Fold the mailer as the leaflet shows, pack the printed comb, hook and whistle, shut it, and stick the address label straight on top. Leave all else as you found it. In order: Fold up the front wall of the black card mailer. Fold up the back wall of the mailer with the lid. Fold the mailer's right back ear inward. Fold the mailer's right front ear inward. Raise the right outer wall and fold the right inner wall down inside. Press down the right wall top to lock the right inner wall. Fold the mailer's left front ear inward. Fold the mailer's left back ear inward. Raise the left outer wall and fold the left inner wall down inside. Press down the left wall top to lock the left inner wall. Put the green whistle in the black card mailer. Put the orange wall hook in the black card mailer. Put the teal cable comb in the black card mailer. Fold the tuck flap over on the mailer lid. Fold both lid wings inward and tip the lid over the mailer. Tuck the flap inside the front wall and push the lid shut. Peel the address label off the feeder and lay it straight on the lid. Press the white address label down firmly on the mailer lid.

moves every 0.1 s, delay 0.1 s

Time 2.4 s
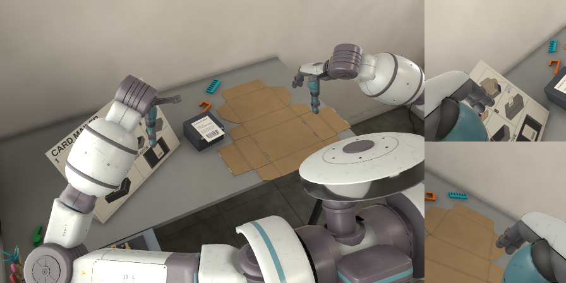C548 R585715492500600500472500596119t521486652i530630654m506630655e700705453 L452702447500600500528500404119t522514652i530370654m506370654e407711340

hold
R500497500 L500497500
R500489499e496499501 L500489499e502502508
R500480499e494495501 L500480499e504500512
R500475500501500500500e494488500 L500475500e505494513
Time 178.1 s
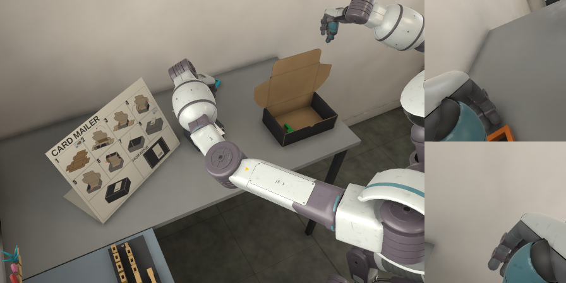C548 R627716589498598517490482598025t522536653i530580654m505581654e736705523 L498763541501600500445500417041t522473653i529412655m506411655e513714415

Lt500496500i500506500m500505500
Lt500496500i500506500m500505500
Lt500496500i500507500m500505500
Lt500496500i500507500m500505500
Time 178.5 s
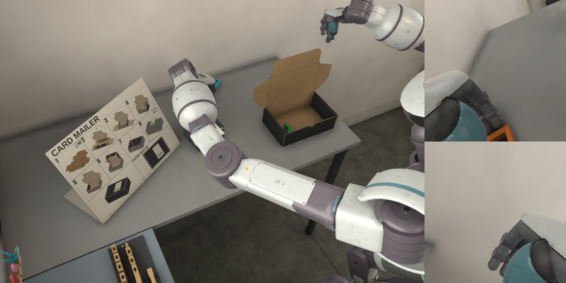C548 R627716589498598517490482598025t522536653i530580654m505581654e736705523 L498763541501600500445500416031t522469653i529419655m506417655e513714415

Lt500496500i500507500m500505500
Lt500495500i500507500m500506500
Lt499495500i500507500m500506500
Lt499495500i500508499m500506500
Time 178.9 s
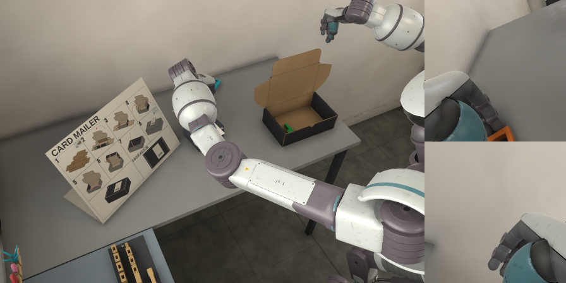C548 R627716589498598517490482598025t522536653i530580654m505581654e736705523 L498763541501600500445500416018t522463653i529427655m506424655e513714415

Lt500495500i501508499m499506500
Lt500495500i501507500m499506500
Lt500494500i500504500m500506500
Lt500498499i500502499m500503499
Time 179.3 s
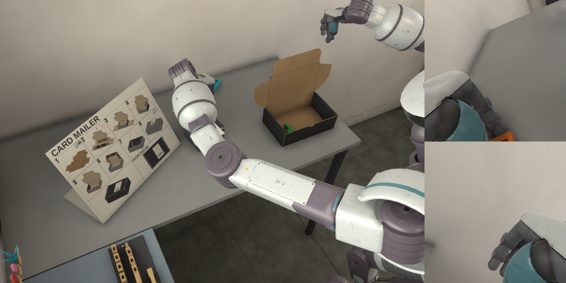C548 R627716589498598517490482598025t522536653i530580654m505581654e736705523 L497763541500600500445500416007t521460654i530433656m505431655e512714415

Lt501493498i499505498
Lt501486495i499509496m500503497
Lt502482494i499512495m501504497
hold
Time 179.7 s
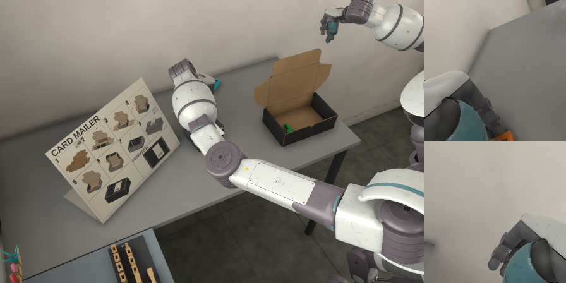C548 R627716589498598517490482598025t522536653i530580654m505581654e736705523 L497763541500600500445500417004t521458653i529434655m506432654e513714415

Lm501505498
Lt502484495
hold
hold
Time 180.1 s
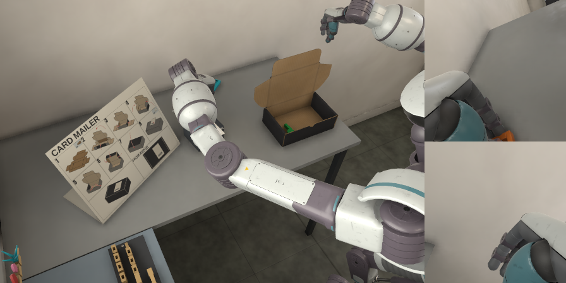C548 R627716589498598517490482598025t522536653i530580654m505581654e736705523 L498763541500600500445500417004t521458653i529435655m506432654e513714415

hold
L499500499
hold
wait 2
L500471500
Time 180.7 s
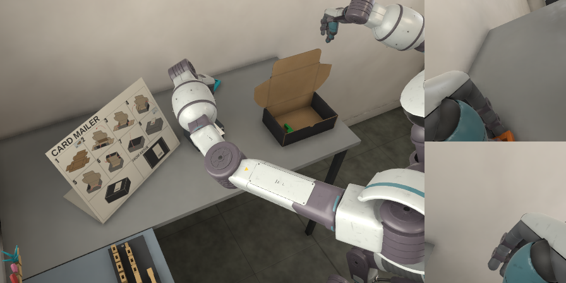C548 R627716589498598517490482598025t522536653i530580654m505581654e736705523 L497763541500600500445500416004t521458653i529434655m506432654e512714415

L501444498500501500500
L509433487500502500500e484475484
L520447472500503500500e476485469
L529463458500504500500
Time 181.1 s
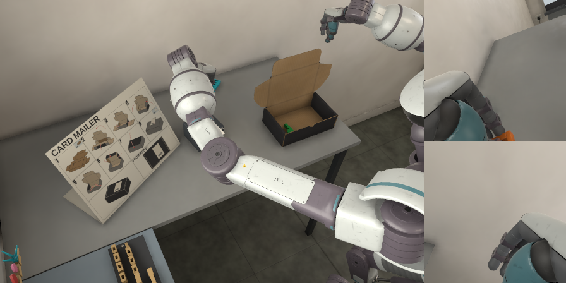C548 R627717589497598517490483598025t522536653i530580654m505581654e737705523 L500742537500600500444500417004t521458653i529435655m506432654e506705408

L535477448500505499500
L537486444499506499500
L537489442499506498500e481508449
L535493440499506498500
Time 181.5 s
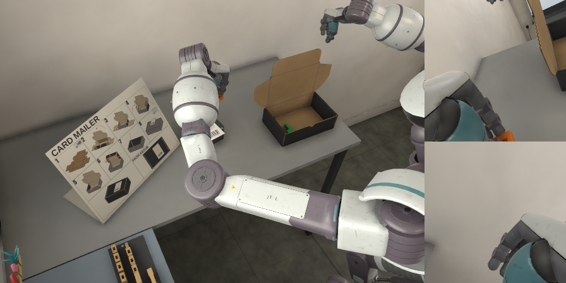C548 R626716589497598517490482598025t522536653i530580654m505581654e737705523 L514732515499600501438500422004t521458653i529435655m506432654e495709386

L533497439499506498500
L540500446499507498500e492509459
L550501458499507499500e496507473
L561501477498506499500e500505494
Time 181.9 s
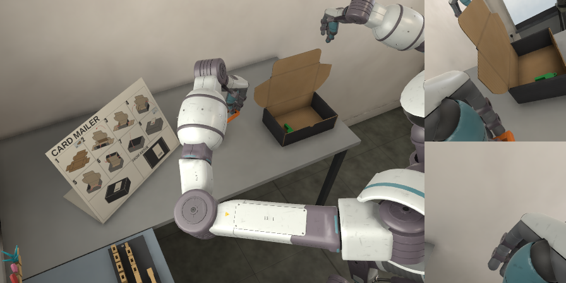C548 R626716589497598517490482598025t522536653i530580654m505581654e737705523 L529731491499600501431500428004t521458653i529435655m506432654e491712368

L567501495498506498500e504505515
L569501508499507498500e508505530
L569502515499507499500e511505539
L566502521500506499500e515503546
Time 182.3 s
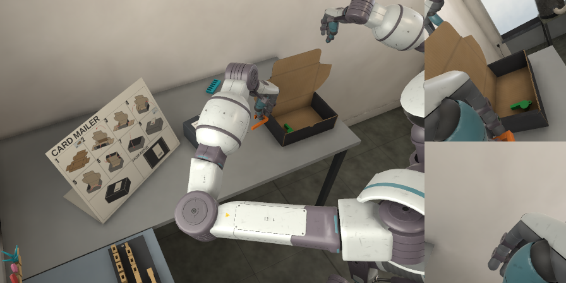C548 R627717589498598517490482598025t522536653i530580654m505581654e736705523 L554731488500600500426500433004t521458653i529435655m506432654e493714375

L564503526500506499500
L563503529500506499500
L563506530500505500500
L559514529501505500500e527505547
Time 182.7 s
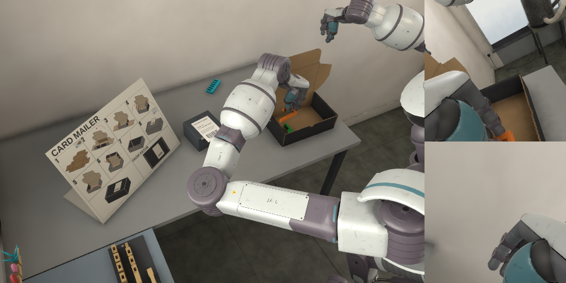C548 R626716589498598517490482598025t522536653i530580654m505581654e736705523 L585733499500600499419499441004t521458653i529435655m506432654e504715401

L551526526501505500500e526511537
L531545516e519523517
L511557508501501499500e511532498
L500549502e505528490
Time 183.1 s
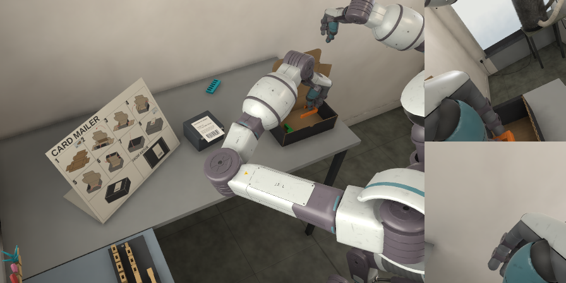C548 R627717589498598517490482598025t522536653i530580654m505581654e736705523 L603747508499600499416499445004t521458653i529435655m506432654e513723411

L498531500
L500521499
L500519499
L500512500
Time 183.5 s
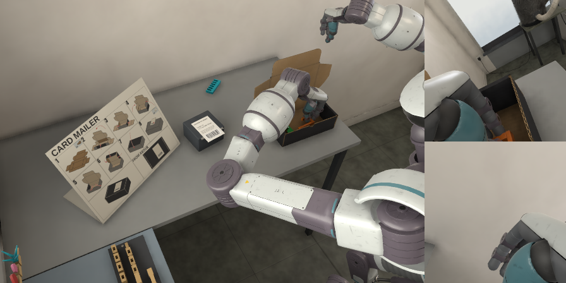C548 R627716589498598517490482598025t522536653i530580654m505581654e736705523 L603760508500600500416500446004t521458653i529435655m506432654e514730408

hold
hold
hold
Lt502488497i500509497m500503499
Lt501496499i500503499m500501500
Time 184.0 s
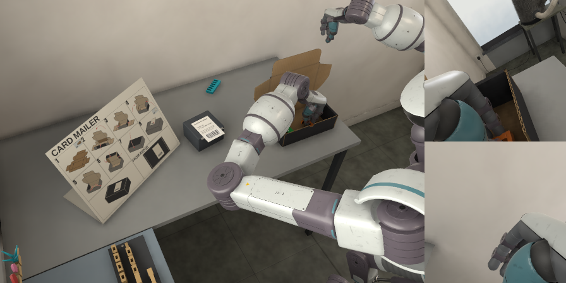C548 R627716589498598517490482598025t522536653i530580654m505581654e736705523 L603762508500600500416500446004t521458653i530434655m506432654e514730407

Lt500501500i500499500m500499500
hold
Li500499500
Lt500501500m500499500
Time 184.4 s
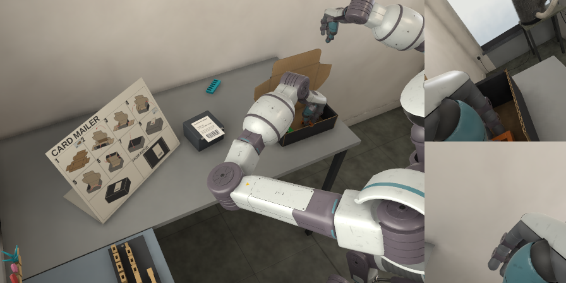C548 R627716589498598517490482598025t522536653i530580654m505581654e736705523 L603762508500600500416500446008t521460653i530433655m506431654e514730407

Lt500503500i500497500m500497500
Lt500505500i500492500m500493500
Li500491499
Lt500501500
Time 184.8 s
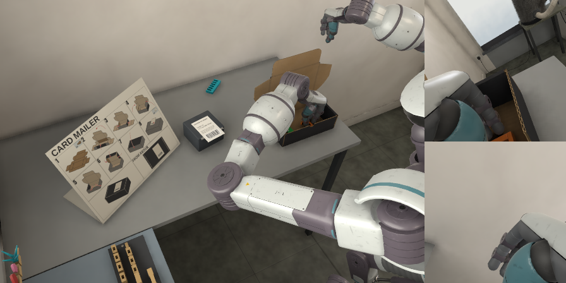C548 R627716589498598517490482598025t522536653i530580654m505581654e736705523 L603762508500600500416500446018t521464653i530426655m506425654e514730408

Lt500499500i500497500
Lt500498500m500499500
L500497500t500497500
L500483500t500498500
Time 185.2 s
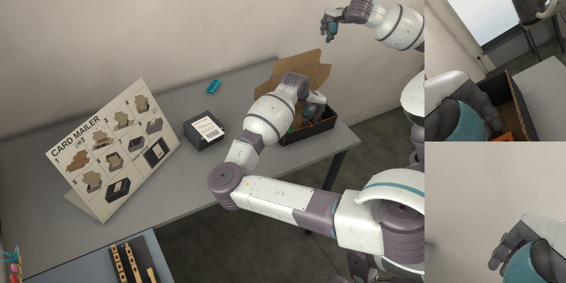C548 R627717589498598517490482598025t522536653i530580654m505581654e736705523 L603762508500600500416500446019t521462653i530423655m506423654e514730408

L500468499
L499460498
L498460496e494477506
L497459495e492474504
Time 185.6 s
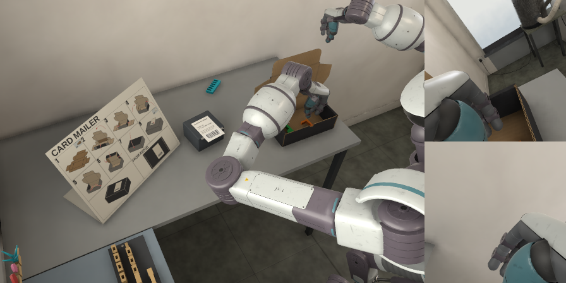C548 R627717589498598517490482598025t522536653i530580654m505581654e736705523 L602746508500600500416500446018t521461653i530423655m506423654e512722410

L494462492t500502500i500498500m500498500e492478500
L475472484500498500500t500505500i500495500m500494500
L453484476501495501500t500506500i500494500
L441490472501494501500i500496500
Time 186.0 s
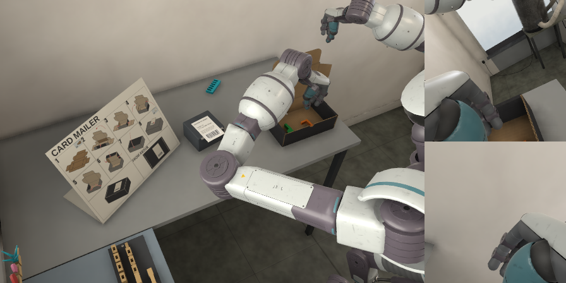C548 R627717589497598517490483598025t522536653i530580654m505581654e737705523 L592734501499600501418500443027t521465653i530419655m506418654e505716403

L440491471501494501500e474494450
L441491472501494501500e476492448
L441491474501494502500t500501500i500499500m500499500
L440494479501494502500t500505500i500495500m500495500
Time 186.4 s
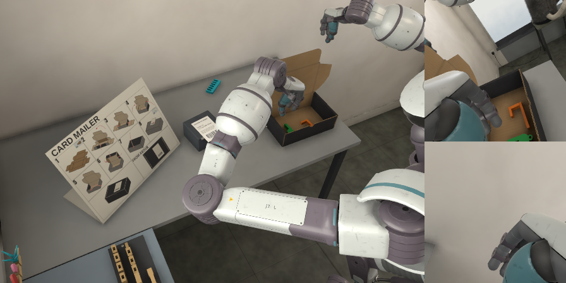C548 R627716589497598517490482598025t522536653i530580654m505581654e737705523 L566730490497600504423501436030t521467653i530417655m506417654e495714381

L438498483501494502500t500508500i500492500m500492500
L436502489501494502500t500510500i500490500m500490500
L436504496501494502500t501500500i500501500m499500500e494496472
L439506509501494502500t500501500i500500499m499500500e497496488
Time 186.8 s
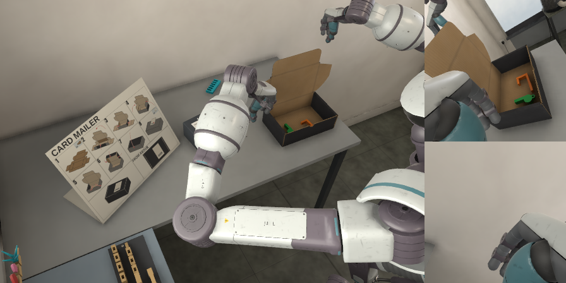C548 R626716589497598517490482598025t522536653i530580654m505581654e737705523 L539730486495600506429501429047t521476653i530408655m506408654e491713365

L445504524501493502500t500503500i500497500m500497500e499494504
L456503540501493503500t500508500i500491500m500492500
L467502553501494503500t500501500i500499500m500499500
L476502561501494503500t500502500i500499500m500499500
